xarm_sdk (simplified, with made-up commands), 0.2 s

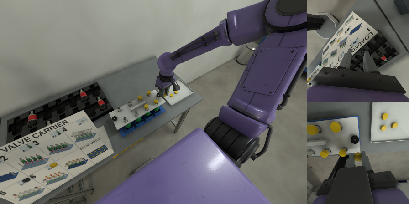R 404 -302 172, -4 3 -100, 11 -99 -3, 23. L 461 421 330, 0 0 -100, 83 56 0, 36. Base. Head -33 56. Camera 109 -39 668, 47 -30 -83, -54 -84 0
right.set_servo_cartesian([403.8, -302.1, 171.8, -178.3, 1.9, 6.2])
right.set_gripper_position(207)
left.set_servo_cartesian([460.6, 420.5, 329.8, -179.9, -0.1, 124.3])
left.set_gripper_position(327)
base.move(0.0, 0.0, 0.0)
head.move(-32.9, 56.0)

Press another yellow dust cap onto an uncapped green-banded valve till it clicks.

right.set_servo_cartesian([402.4, -221.2, 195.7, -178.3, 1.2, 21.7])
right.set_gripper_position(0)
left.set_servo_cartesian([461.0, 420.6, 329.8, -179.9, 0.0, 124.3])
base.move(-0.1, 0.0, 0.0)
